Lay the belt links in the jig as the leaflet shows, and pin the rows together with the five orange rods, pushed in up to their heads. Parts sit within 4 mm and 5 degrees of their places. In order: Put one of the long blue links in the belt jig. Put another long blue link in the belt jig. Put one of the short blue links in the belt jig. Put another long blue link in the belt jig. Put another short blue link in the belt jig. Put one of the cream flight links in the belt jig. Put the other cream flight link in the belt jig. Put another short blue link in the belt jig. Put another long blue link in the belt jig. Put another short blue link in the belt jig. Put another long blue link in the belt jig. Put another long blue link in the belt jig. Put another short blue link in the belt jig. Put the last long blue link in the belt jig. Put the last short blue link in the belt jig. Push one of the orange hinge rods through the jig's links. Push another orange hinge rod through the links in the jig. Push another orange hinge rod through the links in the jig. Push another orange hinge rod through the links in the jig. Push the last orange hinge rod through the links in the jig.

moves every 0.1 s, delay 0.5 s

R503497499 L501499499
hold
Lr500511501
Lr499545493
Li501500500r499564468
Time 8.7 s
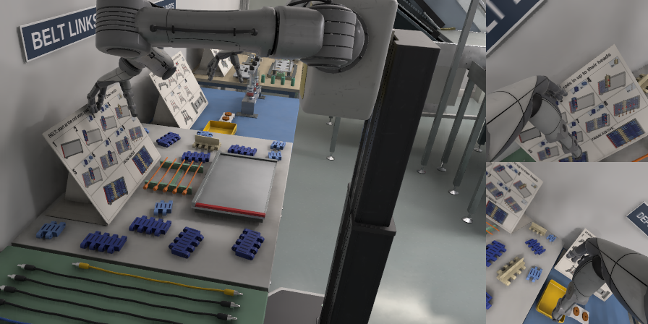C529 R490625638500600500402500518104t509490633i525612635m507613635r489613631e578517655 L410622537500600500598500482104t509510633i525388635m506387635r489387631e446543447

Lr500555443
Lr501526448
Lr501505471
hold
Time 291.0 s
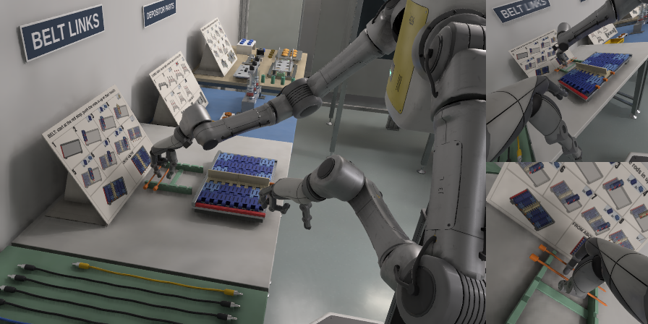C529 R444679539500600500402500518006t516535634i517566636m507547580r489543571e553612556 L536654460504597526585510448104t509510633i526390635m507387635r489456571e575607348

R501499499t501504500i501494500
Rt501504500i501494500
Rt501504500i501493499
Rt500504500i500494499
Rt501504500i500496500
Rt500501500i500499500
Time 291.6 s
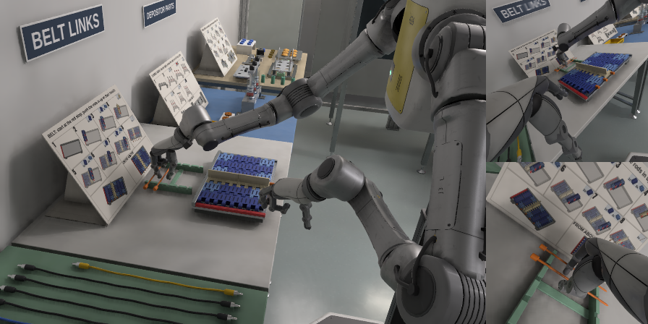C529 R444679539500600500402500518004t516536634i517564636m507547580r489543571e553612556 L536654460504597526585510448104t509510633i526390635m507387635r489456571e575607348

Rt500504499i501494498m500500499r500500499
Rt500505498i501493497m500500497r500500497
R501499500t500506498i501492497m500500496
Rt500506498r500500497
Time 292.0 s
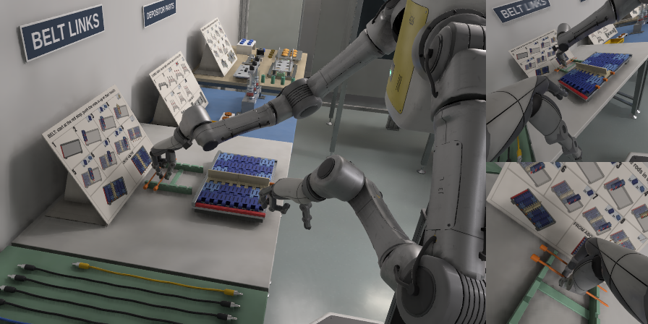C529 R444679539500600500402500518000t517540635i517558636m507547580r489543571e553612556 L536654460505597526585510448104t509510633i526390635m507387635r489456571e575607348

Rt500506498i501493498m500500497r500500497
Rt500506498m500500497r500500497
Rt500506498m500500497r500501497
hold
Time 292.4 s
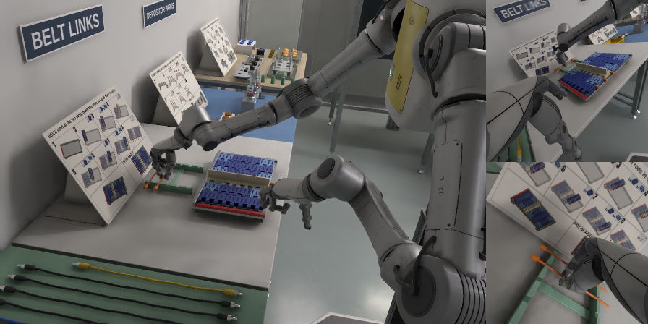C529 R444679539500600500402500518000t517541634i518557636m507547577r489543569e553612556 L536654460505597526585510448104t509510633i526390635m507387635r489456571e575607348

R501498501
R501492502t500505499m500501499r500501499e498497505
R502485502e499496509
R502476502
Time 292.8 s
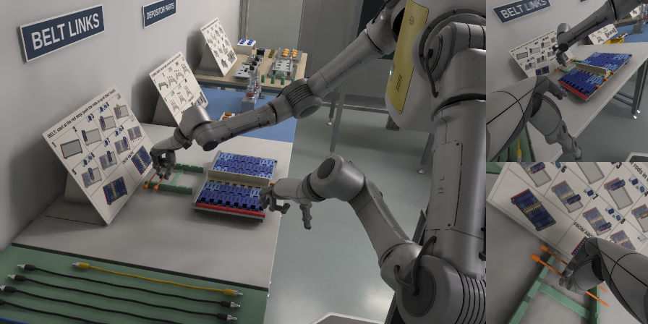C529 R444679538500600500402500518000t517541634i518557636m507547574r489544566e553612555 L536654460504597526585510448104t509510633i526390636m507387635r489456571e575607348

R503469501500499500500
R507469500500498500500t500507498
R515473500500496500500
R529481500500493500500
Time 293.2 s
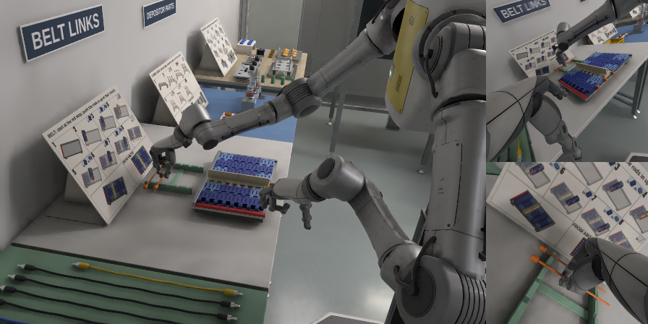C529 R444677539500600500402500518000t517541634i518557636m507548572r489545564e553612556 L536654460505597526585510448104t509510633i526390635m507387635r489456571e575607348

R543488500499489500500
R554494500499484499500e538507538
R558497500499479499500e540501542
R560499499499477499500e540496542
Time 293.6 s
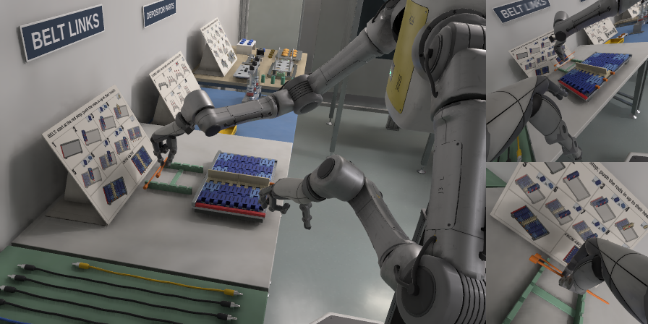C529 R446665539499600500401499516000t517541634i518557636m507548572r489545564e555611562 L536654460505597526585510448104t509510633i526390635m507387635r489456571e575607348

R560500499499477499500
R559500499499477499500
R559499498499477498500
R560499498499476498500
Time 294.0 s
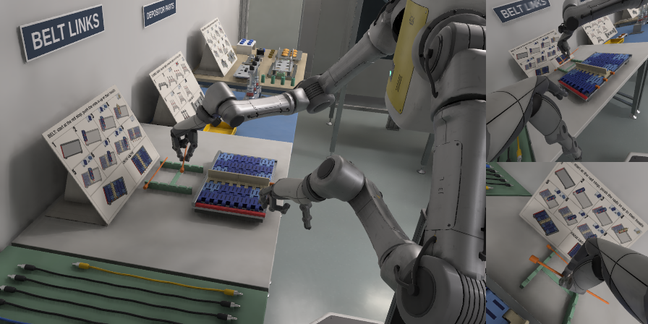C529 R464660538499600500400499498000t517541634i518557636m507548572r489545564e568614574 L536654460505597526585510448104t509510633i526390635m507387635r489456571e575607348

R560499498499476498500
R560499499499477499500
R560499499499477498500
R560500498499477498500
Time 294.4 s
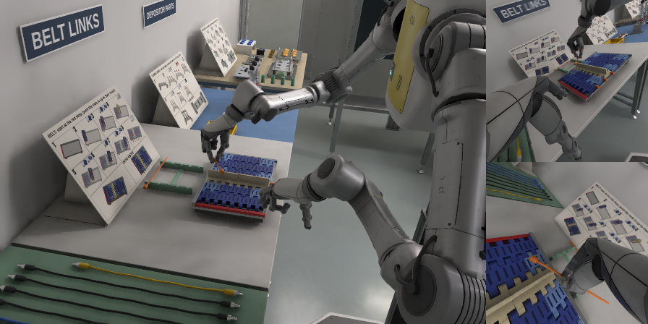C529 R488660537499600500406499465000t517541634i518557636m507548572r489545564e586612591 L536654461505597526585510448104t509510633i526390635m507387635r489456571e575607348

R560499498499476498500
R560500498499476498500
R560499499499477498500
R560499499499478499500
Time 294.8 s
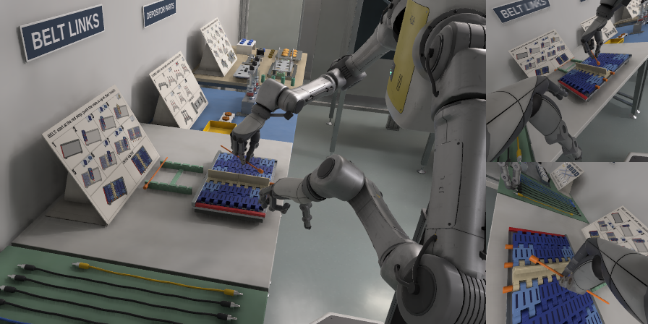C529 R513660536499600500423499436000t517541634i518557636m507548572r489545564e599603605 L536654461505597526585510448104t509510633i526390635m507387635r489456571e575607348

R559500498499479499500
R556503498499483498500
R550506498499488498500
R538512499500492499500
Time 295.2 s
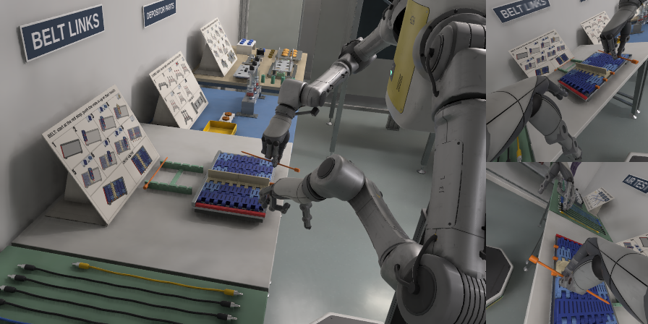C529 R541659535501600500452500412000t517541634i518557636m507548572r489545564e610587618 L536654461505597526585510448104t509510633i526390635m507387635r489456571e574607348

R524519499
R511526499500498499500
R503529499
R499524500
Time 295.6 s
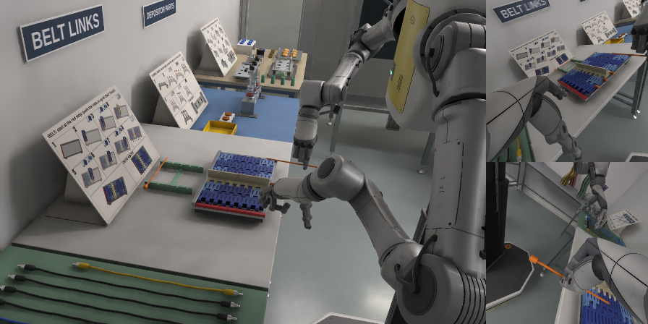C529 R564660534502600499475500403000t517541634i518557636m507548572r489545564e618578622 L536654461505597526585510448104t509510633i526390635m507387635r489456571e574607348

R498516500
R499507500
R501502500
hold
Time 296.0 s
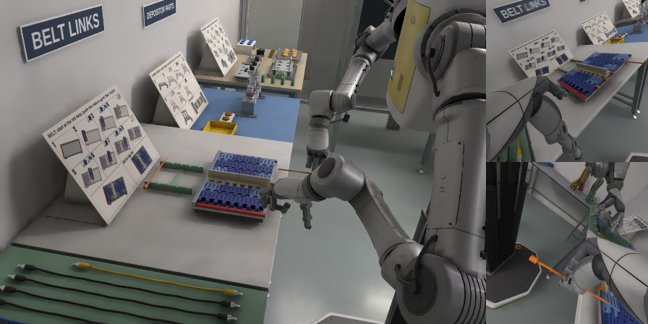C529 R570669534503600499479500402000t517541634i518557636m507548572r489545564e621580621 L536654461504597525585510448104t509510633i526390635m507387635r489456571e574607348

hold
hold
hold
hold
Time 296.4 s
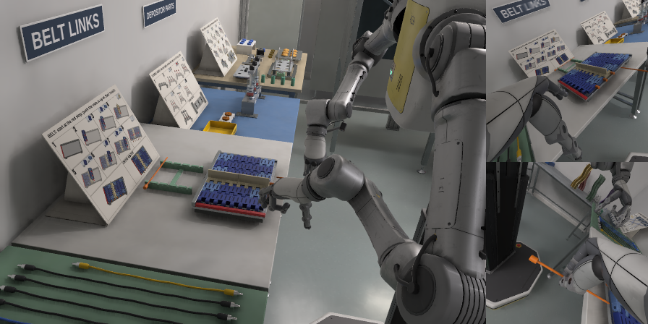C529 R569675534503600499479500402000t517541634i518557636m507548572r489545564e620584619 L536654461504597525585510448104t509510633i526390635m507387635r489456571e574607348

R501499498
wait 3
R496500500500501501500
R492500500500502501500
R492499501
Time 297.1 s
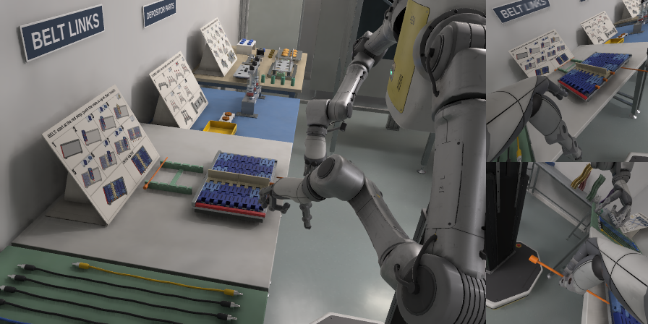C529 R569675534503600499479500402000t517541634i518557636m507548572r489545564e620585619 L536654461504597525585510448104t509510633i526390635m507387635r489456571e574607348

R494499501
R494499501
R494499500
R495499500
R496500501
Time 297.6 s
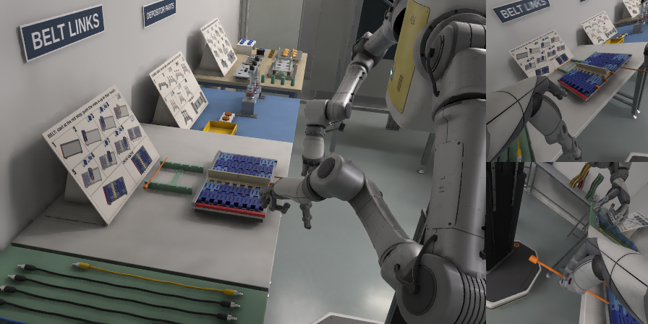C529 R566675534502600499477500403000t517541634i518557636m507548572r489545564e619585618 L536654461504597525585510448104t509510633i526390636m507387635r489456571e574607348

R497500501t500507498i501494498
Rt500507498
Rt500506498
Rt500506498
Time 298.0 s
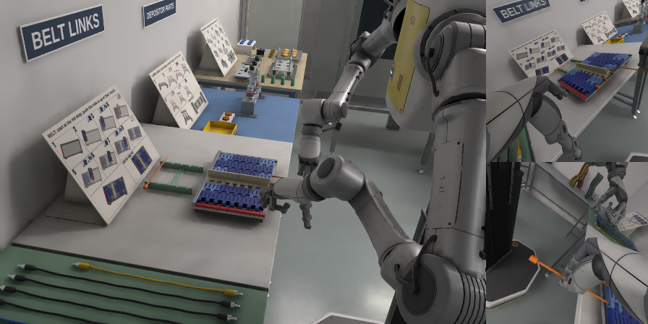C529 R564675535502600499477500403000t517541634i518557636m507548572r489545564e617585619 L536654461504597525585510448104t509510633i526390636m507387635r489456571e574607348

Rt500506498
R501499499t500506498
Rt500506498
Rt500506498
R500499500t500506498
R492499502t500506498
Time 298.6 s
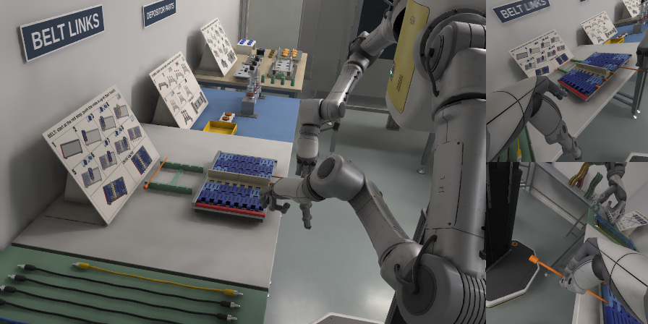C529 R563675535502600499477500403000t517541634i518557636m507548572r489545564e616585619 L536654461504597525585510448104t509510633i526390635m507387635r489456571e574607348

R484500503t500506498
R478500504t500506498
R476499504501500500500t500506498
R476499504t500506498
R476499504t500506498
R476499503t500506498
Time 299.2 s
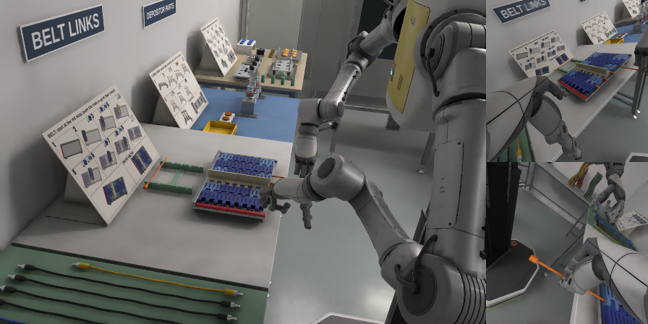C529 R560675536502600499477500403000t517541634i518557636m507548572r489545564e615585619 L536654461504597525585510448104t509510633i526390635m507387635r489456571e574607348

R476499503t500506498
R478499504t500506498
R481499504t500506498
R488499501t500506498
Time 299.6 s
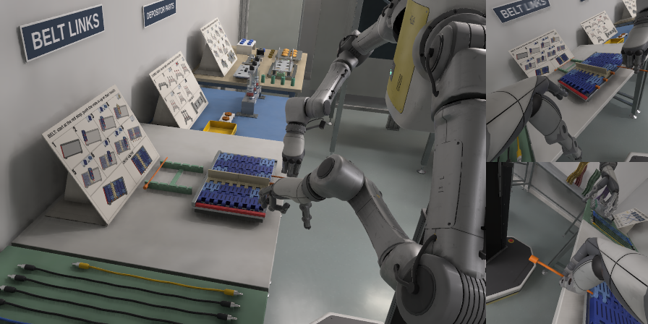C529 R549675538502600500477501403000t517541634i518557636m507548572r489545564e605584618 L536654461504597525585510448104t509510633i526390635m507387635r489456571e574607348

Rt500506498
Rt500506498
Rt500506498
Rt500505499i501496499
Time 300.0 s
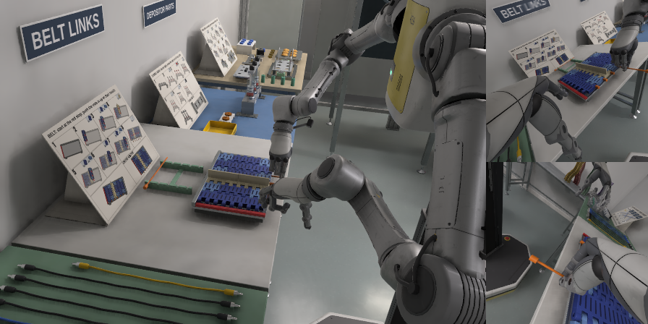C529 R539675540502600500477501403000t517541634i518557636m507548572r489545564e597584618 L536654461504597525585510448104t509510633i526390636m507387635r489456571e574607348

Rt500502500i500499500
Rt500499500i500501500
hold
Rt500499499
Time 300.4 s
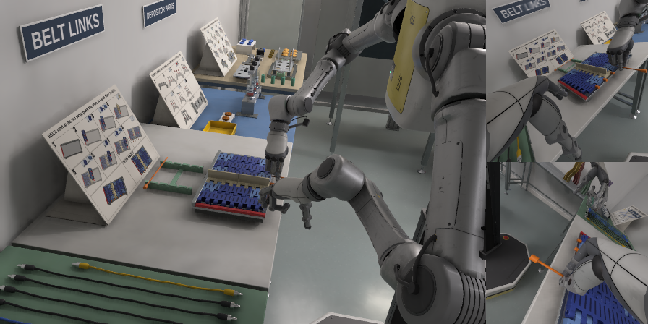C529 R538675540502600500477501403000t517541634i518557636m507548572r489545564e596584617 L536654461504597525585510448104t509510633i526390635m507387635r489456571e575607348

Rt500499500i500501500
Rt499497500i499503500
Rt499494500i499508499m500500502r500499502
Rt499495500r500499505
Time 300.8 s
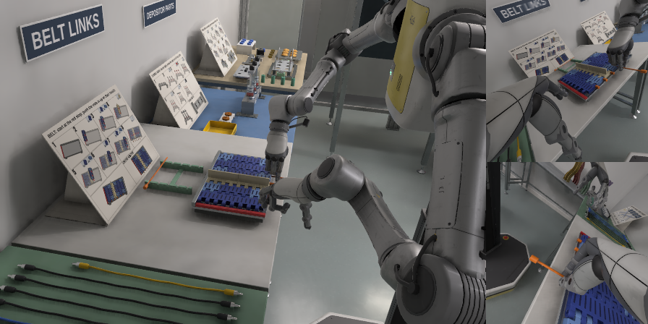C529 R538675540502600500477501403000t517540634i518558636m507548572r489545564e596584617 L536654461505597525585510448104t509510633i526390635m507387635r489456571e575607348

Ri499505500m500501504r500499505
R502499500t500500501m500500502r500499505
R507493499t500501500m500500502
R514488498t500501500m500500502
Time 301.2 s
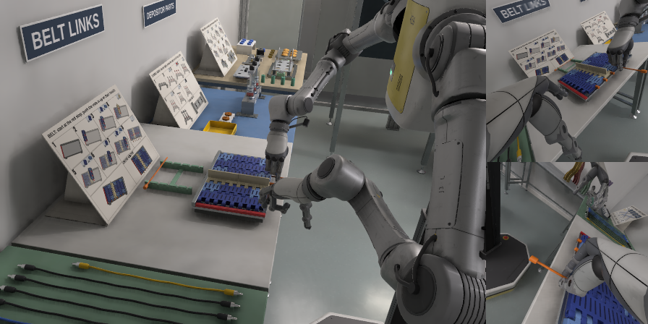C529 R538675540502600500477501403000t517538634i517560636m507548572r489545564e596584617 L536654461504597525585510448104t509510633i526390636m507387635r489456571e575607348

R525488499500499501500r500500501
R534492500500498501500m500500502
R541495500500498501500
R543497500500498501500m500500502
